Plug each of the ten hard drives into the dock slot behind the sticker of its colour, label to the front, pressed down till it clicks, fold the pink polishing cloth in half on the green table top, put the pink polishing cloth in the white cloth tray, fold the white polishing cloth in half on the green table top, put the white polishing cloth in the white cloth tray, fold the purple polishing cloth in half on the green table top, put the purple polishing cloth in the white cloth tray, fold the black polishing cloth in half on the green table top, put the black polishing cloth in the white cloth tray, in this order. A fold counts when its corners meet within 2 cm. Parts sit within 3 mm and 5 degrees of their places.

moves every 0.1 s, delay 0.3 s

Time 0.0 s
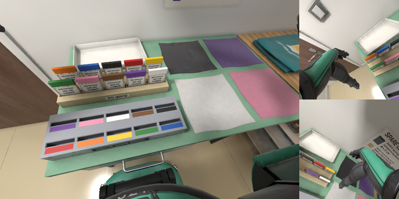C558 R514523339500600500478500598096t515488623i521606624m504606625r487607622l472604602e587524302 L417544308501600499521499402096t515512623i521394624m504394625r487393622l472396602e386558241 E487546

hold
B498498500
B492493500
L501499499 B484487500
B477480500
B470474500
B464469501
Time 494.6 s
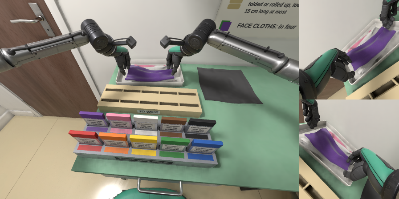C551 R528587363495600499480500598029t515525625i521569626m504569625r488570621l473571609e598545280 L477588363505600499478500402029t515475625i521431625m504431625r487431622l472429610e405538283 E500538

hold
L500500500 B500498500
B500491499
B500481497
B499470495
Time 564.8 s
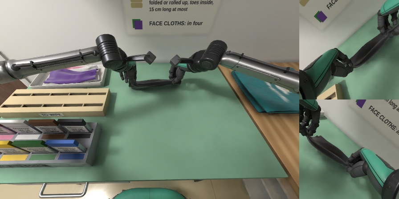C551 R531592350487599500472497596000t516543622i521557625m504556624r488561621l473555609e609547271 L486590345503600501490501400000t515459624i521445626m504444625r487451621l472449609e404540282 E500538

R500498500
hold
hold
R501498500500501500500 L499497501
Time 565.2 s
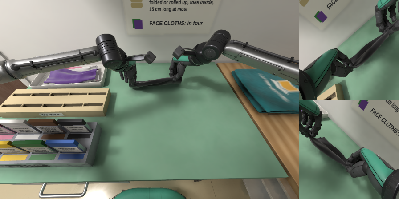C551 R531590350488599497468499595000t516543622i521557625m504556624r488561621l473555609e608546272 L486590345503600501490501400000t515459624i521445626m504444625r487451621l472449609e404540282 E500538

R501495500500502499500 L498494502500501499500
R501489500500503499500 L498489504500502499500e498493499
R500485501500503500500 L499486505500502499500e499491500
R500481503500503500500 L499482507500502499500
R499479504500503500500 L499479508499502499500
R498478505500503500500 L498478510499502499500
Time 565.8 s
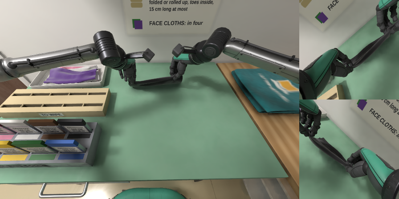C551 R531587351489599497471500596000t516543622i521557625m504556624r488561621l473555609e608544272 L485587346504600501489501401000t515459624i521445626m504444625r487451621l472449609e403538282 E500538

R498479506500503499500 L498479510500502499500
R498480507500503499500 L497479511500502498500
R498479508500503500500 L497479511
R497480509500503500500 L497480512500501499500
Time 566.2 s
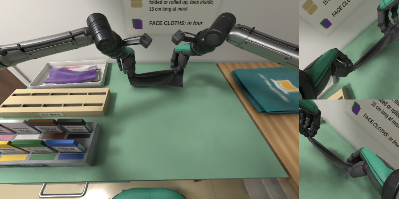C551 R530579352488599497475500597000t516543622i521557625m504556624r488561621l473555609e606541275 L485579350506600499486500401000t515459624i521445626m504444625r487451621l472449609e404535282 E500538

R497481509500503500500e491489508 L497481513500502499500
R496483508500503500500 L496483513500502499500
R497485507500503499500 L496485511500502499500
R497489505501503499500 L497489508500502499500
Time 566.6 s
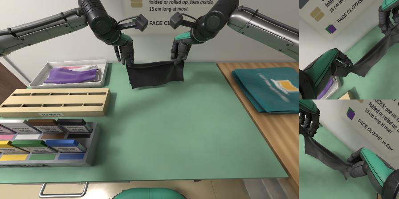C551 R529571356489599498480500598000t516543622i521557625m504556624r488561621l473555609e603538278 L484570355508600499484500401000t515459624i521445626m504445625r487451621l472449609e405533283 E500538

R499493503501503500500 L498493506
R500497501 L499497504500501499500
hold
hold
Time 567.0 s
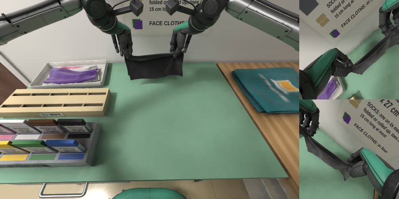C551 R528565359489599499485500599000t516543622i521557625m504556624r488561621l473555609e600536280 L483565359509600498481500402000t515459624i521445626m504445625r487451621l472449609e406531284 E500538

hold
L500499499
hold
hold
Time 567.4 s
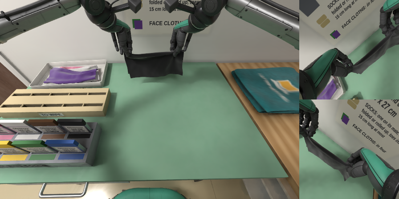C551 R528565359489599499485500599000t516543622i521557625m504556624r488561621l473555609e600536280 L483565360510599498480500402000t515459624i521445626m504445625r487451621l472449609e406532284 E500538

hold
hold
B500501500
B500506501
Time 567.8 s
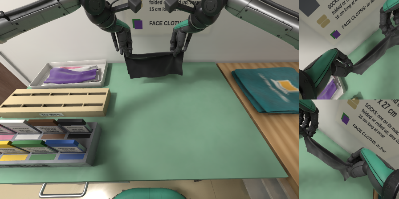C551 R528565359489599499485500599000t516543622i521557625m504556624r488561621l473555609e600536280 L483565360510599498480500402000t515459624i521445626m504445625r487451621l472449609e406532284 E500538

B500516503
B500527505
B501537507
R495499499 B501546508
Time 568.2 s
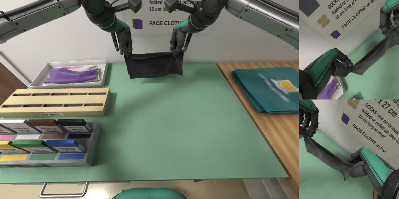C551 R528565359489599499485500599000t516543622i521557625m504556624r488561621l473555609e598536280 L482565360510600498480500402000t515459624i521445626m504445625r487451621l472449609e404532284 E500538

B501554509
L499500500 B500559510
B500564512
B500567513
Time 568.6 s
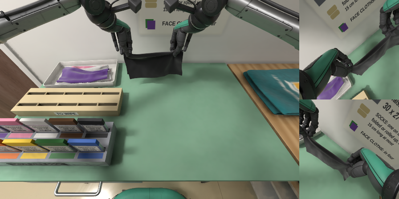C551 R528565359489599499485500599000t516543622i521557625m504556624r488561621l473555609e597536280 L482565360510600498480500402000t515459624i521445626m504445625r487451621l472449609e403531284 E500538

B501568512
B500567512
B500565512
B500561511
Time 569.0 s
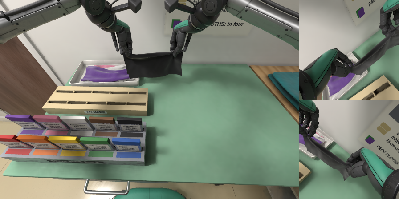C551 R528565359489599499485500599000t516543622i521557625m504556624r488561621l473555609e596536280 L483565360510599498480500402000t515459624i521445626m504445625r487451621l472449609e402532284 E500538

B501555510
B501547508
B501538507
B500529505
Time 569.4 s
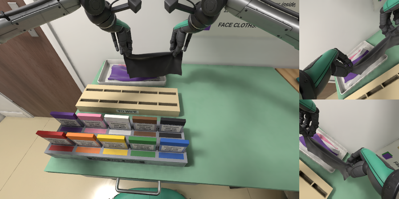C551 R528565359489599499485500599000t516543622i521557625m504556624r488561621l473555609e598536280 L483565360510599498480500402000t515459624i521445626m504445625r487451621l472449609e404532284 E500538

B500519504
hold
hold
hold
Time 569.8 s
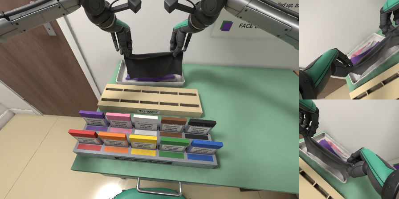C551 R528565359489599499485500599000t516543622i521557625m504556624r488561621l473555609e601536280 L483565360510599498480500402000t515459624i521445626m504445625r487451621l472449609e407532284 E500538

hold
hold
hold
hold
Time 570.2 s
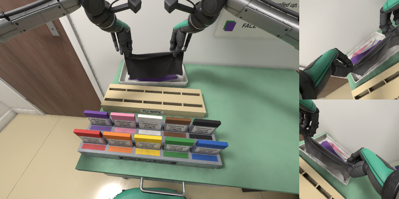C551 R528565359489599499485500599000t516543622i521557625m504556624r488561621l473555609e600536280 L483565360510600498480500402000t515459624i521445626m504445625r487451621l472449609e406532284 E500538

hold
hold
hold
hold
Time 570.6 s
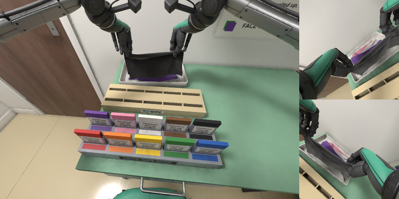C551 R528565359489599499485500599000t516543622i521557625m504556624r488561621l473555609e600536280 L483565360510599498480500402000t515459624i521445626m504445625r487451621l472449609e406532284 E500538

hold
hold
hold
R500499503501500500500 L500498503501500500500
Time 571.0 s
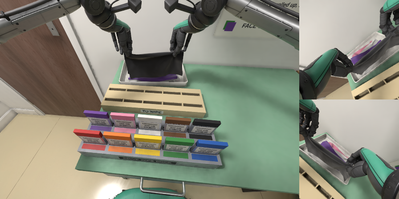C551 R528565359489599499485500599000t516543622i521557625m504556624r488561621l473555609e600536280 L483565360510599498480500402000t515459624i521445626m504445625r487451621l472449609e406532284 E500538

R500499508 L501496507
R501499513502500500500 L501494513502500500500
R502499517502500500500 L502493516502500500500
R503500519502500500500 L502494518502500500500
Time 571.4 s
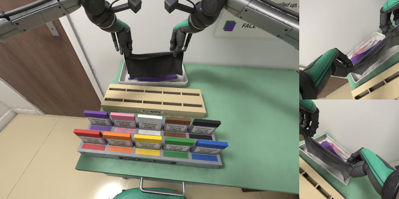C551 R528565360489599500485499599000t516543622i521557625m504556624r488561621l473555609e600536280 L483564361510599499480501402000t515459624i521445626m504445625r487451621l472449609e407531285 E500538

R502500520502500500500 L502494519502500500500
R502501519503500500500 L502496519503500500500
R501502519 L502497519
R502503519502500500500 L501499519502500500500
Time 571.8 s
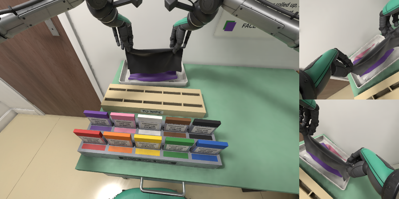C551 R529565367489599502485497599000t516543622i521557625m504556624r488561621l473555609e596536283 L484562368510599501480503402000t515459624i521445626m504445625r487451621l472449609e411531287 E500538

R501504519502500500500 L501499519502500500500
R502504519503501500500 L501500520503499500500
R501504518503501500500 L502500520503499500500
R502503518503500500500 L502500519503500500500
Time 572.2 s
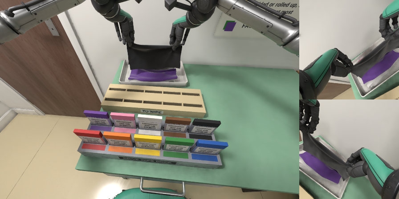C551 R530566376489599504485494599000t516543622i521557625m504556624r488561621l473555609e592537285 L484561377510599504480506402000t515459624i521445626m504445625r487451621l472449609e417531290 E500538

R501504519 L502500519e514497504
R501505519502500499500 L502501519502500500500
R501507517503501499500 L502501519503500500500
R501510515 L501506517
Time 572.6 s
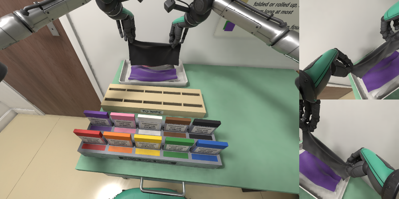C551 R531568383489599507485491598000t516543622i521557625m504556624r488561621l473555609e587538287 L485562384510599507480509402000t515459624i521445626m504445625r487451621l472449609e423531292 E500538

R502512513502500500500 L501509515502500500500
R500512509502500500500 L501510511503500500500
R501509505503500500500 L500509506
R500505501 L499505502
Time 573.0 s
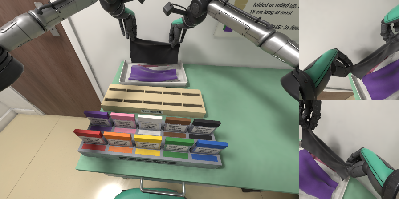C551 R531572391490599510485489598000t516543622i521557625m504556624r488561621l473555609e582539289 L486564393511599509480511403000t515459624i521445626m504445625r487451621l472449609e429532294 E500538

R500501500
hold
hold
hold
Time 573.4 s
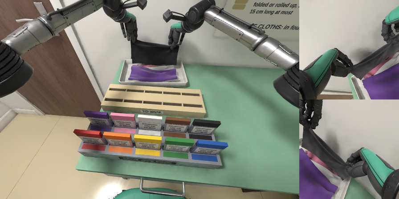C551 R531575392490599513485486598000t516543622i521557625m504556624r488561621l473555609e582541289 L486567394511599511480513403000t515459624i521445626m504445625r487451621l472449609e430533294 E500538

hold
hold
hold
hold
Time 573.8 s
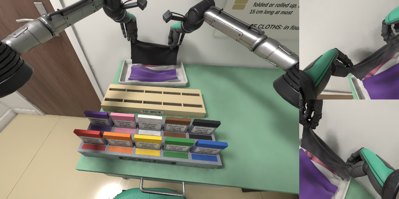C551 R531575392490599513485486598000t516543622i521557625m504556624r488561621l473555609e582541289 L486567394511599511480513403000t515459624i521445626m504445625r487451621l472449609e430533294 E500538

R500499500
hold
R501499500 L501499500
R503499501e502496500 L503499500
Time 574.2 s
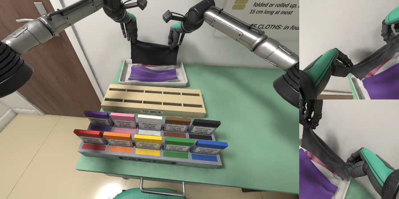C551 R531575393490599513485486598000t516543622i521557625m504556624r488561621l473555609e582541289 L486567394511599511480513403000t515459624i521445626m504445625r487451621l472449609e430533294 E500538

R507500499 L507500500
R511502495 L510502501
R511503491 L511504499
R508504489 L508508495
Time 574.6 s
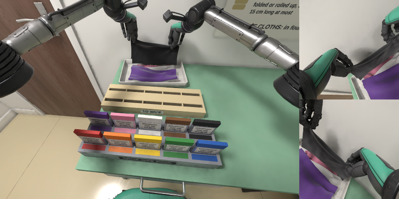C551 R532575392490599513485486598000t516543622i521557625m504556624r488561621l473555609e583539289 L488566394511599511480513403000t515459624i521445626m504445625r487451621l472449609e431533294 E500538

R504504488 L504509490
R501505487 L500507488
R499505488 L499506486
R499504488 L499505485e483500494
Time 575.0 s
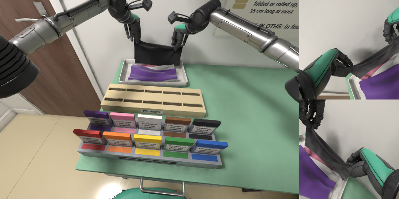C551 R536576388490599513485486598000t516543622i521557625m504556624r488561621l473555609e589541286 L491569393510599512480513403000t515459624i521445626m504445625r487451621l472449609e431534294 E500538

R500504489 L499505485500500500500
R500504489 L499503485
R499504491 L499504487
R499502494 L499502491
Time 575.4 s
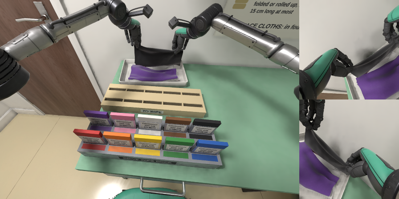C551 R536578384490599513485486598000t516543622i521557625m504556624r488561621l473555609e593542284 L491572388511599512480514403000t515459624i521445626m504445625r487451621l472449609e425535292 E500538

L500502495
hold
hold
hold
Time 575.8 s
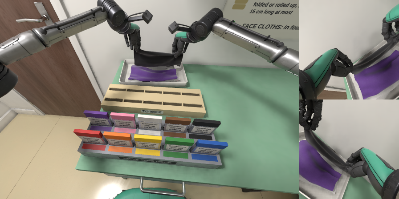C551 R535580381490599513485486598000t516543622i521557625m504556624r488561621l473555609e595543283 L490573383511599512480514403000t515459624i521445626m504445625r487451621l472449609e421536291 E500538

R500499499
hold
L500499500
R500500500 L500500503
R501500501 L501501506
R501500502 L501503510
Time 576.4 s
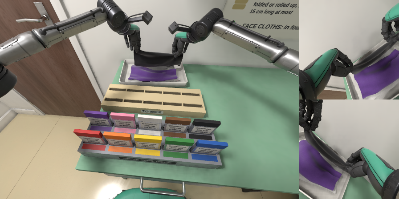C551 R535580381490599513485486598000t516543622i521557625m504556624r488561621l473555609e595543283 L490573383511599512480514403000t515459624i521445626m504445625r487451621l472449609e421536291 E500538

R501500502 L501505513
R500501502 L501506514
L501506513
R500501501 L500504510
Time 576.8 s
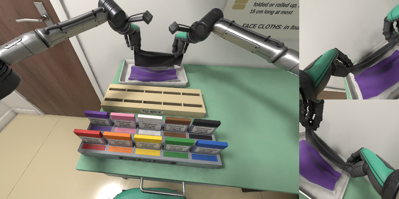C551 R536580382490599513485486598000t516543622i521557625m504556624r488561621l473555609e595543283 L490574386511599512480514403000t515459624i521445626m504445625r487451621l472449609e425536293 E500538

L500503506
R500500500
hold
L500499500
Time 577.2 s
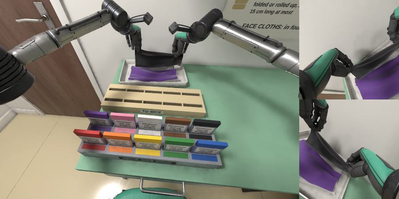C551 R536580382490599513485486598000t516543622i521557625m504556624r488561621l473555609e594543283 L491576391511599511480513403000t515459624i521445626m504445625r487451621l472449609e429537294 E500538

hold
L500499499
R500500498501500500500 L500500497501500500500
R500501496502500500500 L499502494502500500500
R500503494502500500500 L499504490502500500500
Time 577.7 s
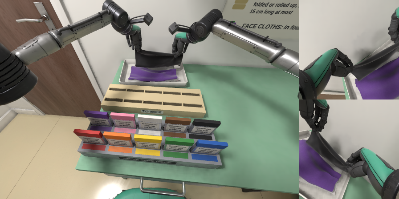C551 R536581382490599513485486598000t516543622i521557625m504556624r488561621l473555609e594543283 L491577391511599512480514403000t515459624i521445626m504445625r487451621l472449609e429537294 E500538

R499504492502500500500 L499505487502500500500
R499505491502500500500 L499507485502500500500e484501495
R500506490502500500500 L499508485502500500500
R500506490502500500500 L499508486502500500500
